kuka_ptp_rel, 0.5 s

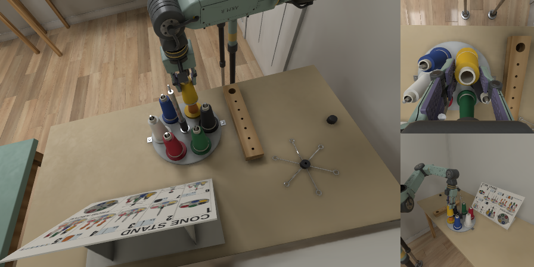R joints -47 109 72 127 53 94 -85, 502 -129 184, -20 0 -98, -1 100 0, 40. Torso joints 600. Base. Camera 973 -106 646, -50 -2 -87, 18 97 -13

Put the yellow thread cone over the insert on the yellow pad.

PTP_REL {A1 0.50, A2 -2.85, A3 7.62, A4 3.44, A5 6.98, A6 -5.05, A7 -0.56}
GRIP(30.6)
